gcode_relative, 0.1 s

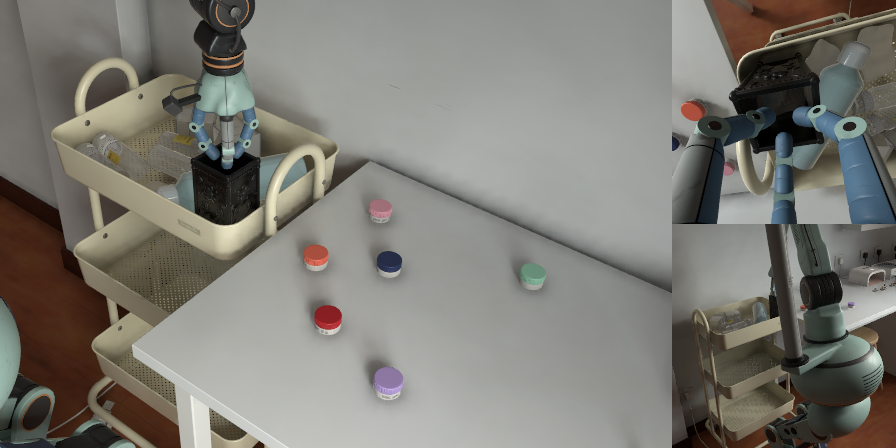R 383 -183 135, -1 0 -100, 74 67 0, 21, tips 0 -18 146, 16 9 147, -16 9 146. Base. Camera -433 -831 821, 69 37 -62, 52 -85 6

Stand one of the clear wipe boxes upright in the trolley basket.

G91 G1 X0.5 Y0.9 Z6.5 A0.0 B0.0 C0.3 S23.4
M100 (thumb) 0.0 -3.4 0.6
M100 (index) 2.5 0.9 0.0
M100 (middle) -3.0 1.4 0.5
